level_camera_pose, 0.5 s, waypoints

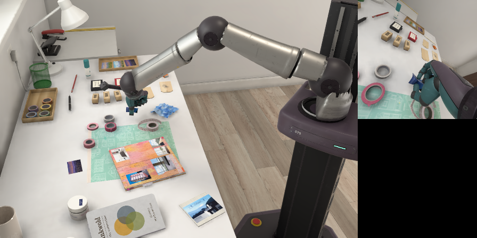R -182 823 1266, -5 100 7, 6 -7 100, 6, tips 18 31 106, 18 61 108, 6 43 72, -10 40 64, -21 39 58. Camera 870, 0 56 83, 100 0 0
R455706566495600507506493600006t500500500i500500500m500500500r500500500l500500500

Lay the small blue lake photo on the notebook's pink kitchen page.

R462700534472592527480467592006i500499500l501500499
